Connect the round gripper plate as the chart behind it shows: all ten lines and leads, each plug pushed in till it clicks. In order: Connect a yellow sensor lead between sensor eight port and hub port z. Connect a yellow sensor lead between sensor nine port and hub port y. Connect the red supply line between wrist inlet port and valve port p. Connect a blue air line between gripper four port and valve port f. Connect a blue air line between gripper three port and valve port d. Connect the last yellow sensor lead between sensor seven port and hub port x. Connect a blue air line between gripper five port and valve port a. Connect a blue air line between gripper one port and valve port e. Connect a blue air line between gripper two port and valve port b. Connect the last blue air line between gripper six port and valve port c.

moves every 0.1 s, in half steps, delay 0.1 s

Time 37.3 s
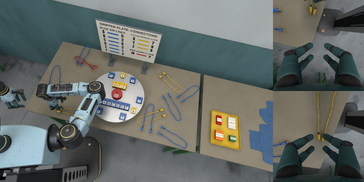C565 R384766338500600500502500400022t519480630i519519630m481519630r481481630e460703336 L343735325507598483503483402027t518522631i519478631m481478631r481522631e270687304

R503548499t500498501i500503501m500503501r500497501 L562508438480560508500
R501538498 L547508452484546506500
R501526498 L532506466489532505500
L518502481493518503500
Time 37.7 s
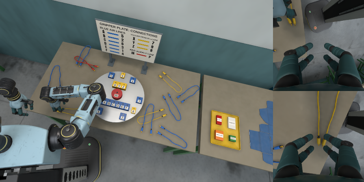C565 R384774338500600500501500400027t519478631i519521631m481522631r481479631e459705336 L352736316495596472472472408027t518522631i519478631m481478631r481522631e280688314

R501504498
hold
L499500497
hold
hold
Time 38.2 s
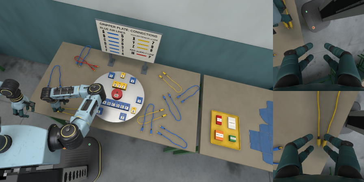C565 R384774338500600500501500400027t519478631i519522631m481522631r481479631e460706335 L352736315494596471471471409027t518522631i519478631m481478631r481522631e281689315

hold
hold
R501500498
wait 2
R516500501500500486500t500502500i500497500m500497500r500502500
R529504503502500472500t500506498i500491497m500491497r500509497
R535516505501500467500t500502499i500497499m500497499r500504499
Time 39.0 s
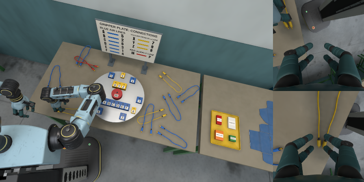C565 R387775338507600500501500400022t519480631i519519630m481519630r481481630e458705336 L352736315494596471471471409027t518522631i519478631m481478631r481522631e281689315

R531530504501500470500t500507498i500490497m500490497r500510497
R521540502500500478500t500500501i500500501m500500501r500500501
R510542500t500504500i500494499m500494499r500505499
R504534498t500496501i500506502m500505502r500494502
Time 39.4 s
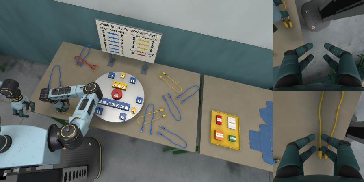C565 R391781339521598500501500400014t519484630i519514629m481514629r481486629e453707336 L352736315494596471471471409027t518522631i519478631m481478631r481522631e281689315

R501520498t500497501i500505502
R497510498501500503500
R489504498501500506500
R483502496500500510500
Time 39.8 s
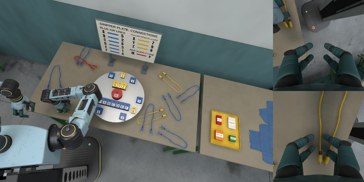C565 R390784339520598500501500400021t519481631i519518631m481518631r481481631e453708336 L352736315494596471471471409027t518522631i519478631m481478631r481522631e281689315

R481500496500500514500
R481502496500500517500
R482502495500500522500
R483502493501500523500
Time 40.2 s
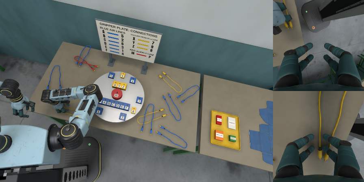C565 R387784339511599500501500400021t519481631i519519631m481518631r481481631e454709335 L352736315494596471471471409027t518522631i519478631m481478631r481522631e281689315

R485502494500500522500
R489502495500500514500
hold
hold
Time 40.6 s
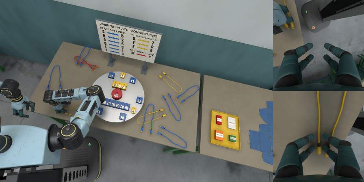C565 R384785338501600500501500400021t519481631i519519631m481518631r481481631e457710334 L352736315494596471471471409027t518522631i519478631m481478631r481522631e281689315

R501498498501500503500
hold
hold
hold
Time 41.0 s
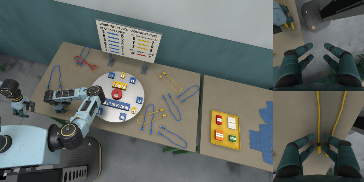C565 R384785338500600500501500400021t519481631i519519631m481518631r481481631e458710334 L352736315494596471471471409027t518522631i519478631m481478631r481522631e281689315

hold
R498504499
R498506499
R497508498
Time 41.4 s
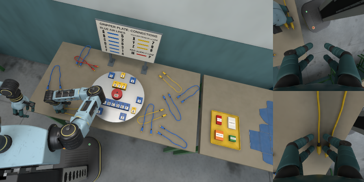C565 R384785338500600500501500400021t519481631i519519631m481518631r481481631e458711334 L352736315494596471471471409027t518522631i519478631m481478631r481522631e281689315

R498510499
R498510499
R498512499
hold
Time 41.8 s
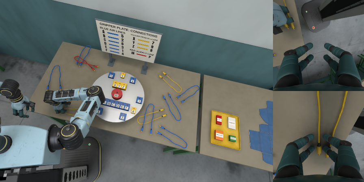C565 R384785338500600500501500400021t519481631i519519631m481518631r481481631e457711334 L353736315494596471471471409027t518522631i519478631m481478631r481522631e281689315

Ri500501500m500501500
Rm500501501r500500501 L500500500
Ri500501501
Rt500499501m500501501
Rt500504501i500497501m500497501r500504501
Ri500496500m500496500
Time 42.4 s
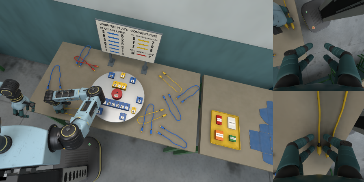C565 R384785338500600500501500400021t519482631i519519631m481519631r481482631e457711334 L353736315494596471471471409027t518522631i519478631m481478631r481522631e281689315

R499512497t500505500i500495500m500495500r500505500
Rt500506500i500495500m500495500r500506500
Rt500506500i500495500m500495500r500506500
Rt500506500i500495500m500495500
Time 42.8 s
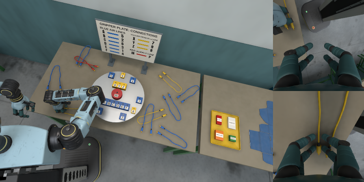C565 R384785339500600501501501400011t519487631i519514631m481515631r481487631e457711334 L352736315494596471471471409027t518522631i519478631m481478631r481522631e281689315

Rt500506500i500495500m500499500r500501500
Rt500506500i500495500
Rt500506500i500495500
Rt500506500i500495500
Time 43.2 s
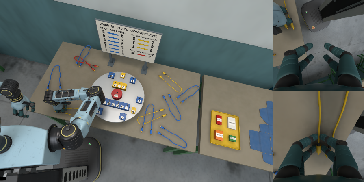C565 R384785339500600501501501400001t519493632i519510631m481514631r481487632e457711334 L352736315494596471471471409027t518522631i519478631m481478631r481522631e281689315

Rt500506500i500494500
Rt500507499
Rt500507497i500491496m500492497r500508497
Rt500516491i500478488m500479490r500522490
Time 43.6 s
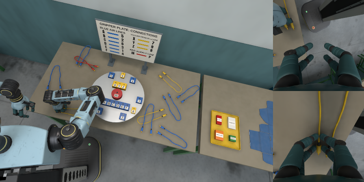C565 R384785339501600501502501400001t519493633i519510633m481514631r481487631e457710334 L352736315494596471471471409027t518522631i519478631m481478631r481522631e281689315

Rt500524485i500467478m500468482r500532481
Rt500526484i500464476m500466480r500534479
Ri500465476
Rm500467480
hold
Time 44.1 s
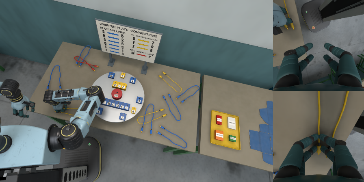C565 R384785339500600501502501400000t519494632i519509631m481512631r481490631e457711334 L352736315494596471471471409027t518522631i519478631m481478631r481522631e281689315

hold
R502496497494500501500 L517522492507504497500
R504480505484502502500 L538546487513506492500
R508464524467508502500 L563568497521502490500
R512452542448512506500 L581578516526496491500
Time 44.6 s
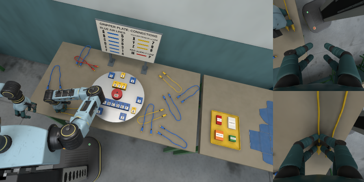C565 R384783339500600496501496400000t519494632i519509631m481512631r481490631e458710334 L356741314496597476468476408027t518522631i519478631m481478631r481522631e284692317

R513458555432514507500 L588578538526488494500
R513468562423516510500 L587574554525482495500
R512478561423518513500r500532479 L579574561524478497500e573528528
R509482554431518513500 L570580557523478499500e569526523
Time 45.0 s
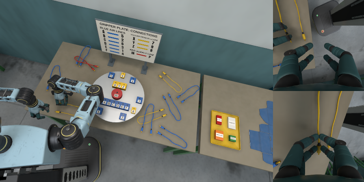C565 R386777348494590456493456410000t519494632i519509631m481512631r481490631e453710335 L371755322499599489475490404027t518522631i519478631m481478631r481522631e297698323

R509488540446514512500 L553584546517482500500
R506492526463510509500 L538584533513486499500
R504496512479506503500 L521568519
R502498504 L510548507506496499500
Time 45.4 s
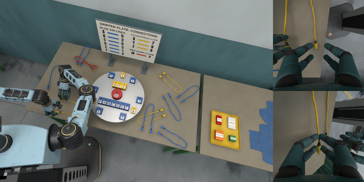C565 R387774355484571431491429430000t519494632i519508631m481512631r481490631e441712336 L380770330499600498485498401027t518522631i519478631m481478631r481522631e306703325

L502526501
R501500498500500500500
hold
hold
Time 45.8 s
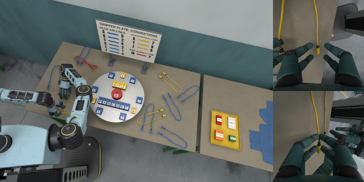C565 R387774356483569429490427432000t519494632i519508631m481512631r481490631e440713335 L381774330500600499486499401027t518522631i519478631m481478631r481522631e306705324

hold
hold
hold
hold
L500518500503496499500
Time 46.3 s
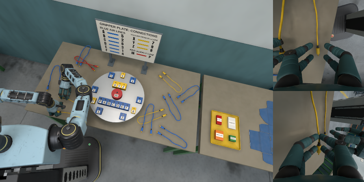C565 R387774356483569429490427432000t519494632i519509631m481512631r481490631e440713335 L381774330500600499486499401027t518522631i519478631m481478631r481522631e306705324

L501538503503492499500
L499552502
L499554502501494498500
L498548499
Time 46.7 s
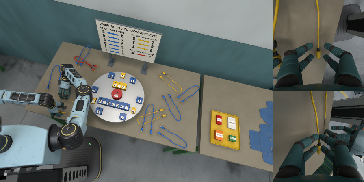C565 R387774356483569429490428432000t519494632i519509631m481512631r481490631e440713335 L381782331500600500490500401027t518522631i519478631m481478631r481522631e307709323

L498536499
L498520499
hold
hold
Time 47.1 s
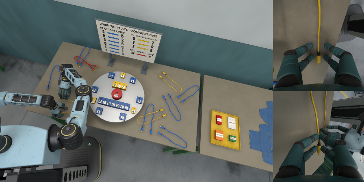C565 R387774355483569429490428432000t519494632i519509631m481512631r481490631e440712335 L381785331500600501490501400027t518522631i519478631m481478631r481522631e307710323

L500512500
hold
Lt500496500i500505500m500504500r500496500
R501498498
Lm500505500
Lt500496500i500505500
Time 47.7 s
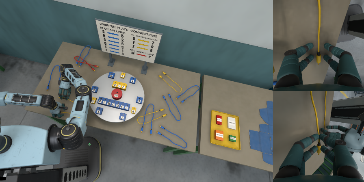C565 R387774355483569429490428432000t519494632i519509631m481512631r481490631e440713335 L381785331500600501490501400022t518519631i519481631m481480631r481521631e308710323

Lt500496500i500505500m500505500r500496500
Li500505500
Lt500496500i500505500m500499500r500501500
Lt500496500i500505500
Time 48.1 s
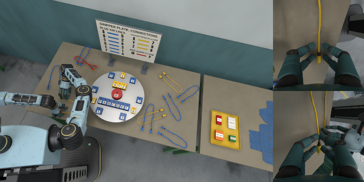C565 R388774355483569429490428432000t519494632i519509631m481512631r481490631e440713335 L381785331501600501490501400015t518516631i519484631m481483631r481520631e308710323

Li500505500
L498512496t500496501i500499500
L498512496499500502500t500496501i500499500r500502501
hold
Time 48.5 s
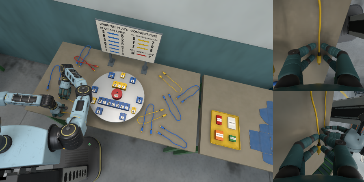C565 R387774355483569429490428432000t519494632i519509631m481512631r481490631e440713335 L381785331501600501490501400010t518512631i519486631m481482631r481520630e307711323

Lt500496500
Lt500495500m500499500
hold
Lt500496500
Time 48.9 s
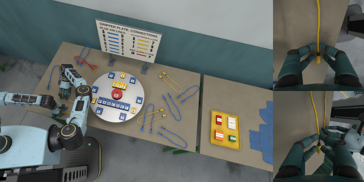C565 R388774355483569429490428432000t519494632i519509631m481512631r481490631e440713335 L381785331501600500490500400005t518507631i519485631m481481631r481521630e307711323

Lt500496501
hold
Lt500496501
Lt500496498i500508498m500507499r500493499
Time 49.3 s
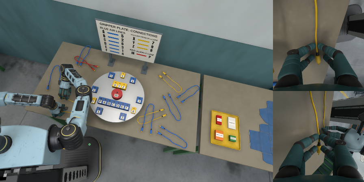C565 R387774355483569429490428432000t519494632i519509631m481512631r481490631e440713335 L381785331501600500490500400002t518503631i519485631m481480631r481521631e307711323

Lt500488493i500521491m500521492r500480493
Lt500481487i500533482m500532484r500468485
Lt500479486i500534480m500529484r500471484
Lm500525485
